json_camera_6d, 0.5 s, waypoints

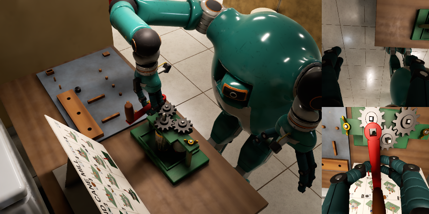R -39 -2 946, -1 69 73, 68 54 -50, 13, tips 0 -15 145, 12 15 146, -12 15 146. L 286 131 740, -2 69 72, -57 -60 56, 126, tips 0 75 145, 12 -74 147, -12 -74 147. Base. Camera 928, 2 -69 -73
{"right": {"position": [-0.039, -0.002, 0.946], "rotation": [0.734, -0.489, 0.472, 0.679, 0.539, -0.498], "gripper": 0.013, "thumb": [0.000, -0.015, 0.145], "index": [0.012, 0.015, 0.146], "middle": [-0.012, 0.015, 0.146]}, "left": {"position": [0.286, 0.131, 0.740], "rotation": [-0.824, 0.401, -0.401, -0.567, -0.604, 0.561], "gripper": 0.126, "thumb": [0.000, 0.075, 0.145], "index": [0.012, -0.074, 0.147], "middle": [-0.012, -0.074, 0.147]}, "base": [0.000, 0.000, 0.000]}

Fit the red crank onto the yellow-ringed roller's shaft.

{"right": {"position": [-0.026, 0.035, 0.923], "rotation": [0.630, -0.553, 0.544, 0.776, 0.465, -0.426], "gripper": 0.000, "thumb": [0.000, 0.014, 0.127], "index": [0.012, -0.010, 0.134], "middle": [-0.012, -0.008, 0.135]}, "left": {"position": [0.286, 0.131, 0.740], "rotation": [-0.824, 0.401, -0.401, -0.567, -0.604, 0.560], "gripper": 0.126, "thumb": [0.000, 0.075, 0.145], "index": [0.012, -0.074, 0.147], "middle": [-0.012, -0.074, 0.147]}, "base": [0.000, 0.000, 0.000]}
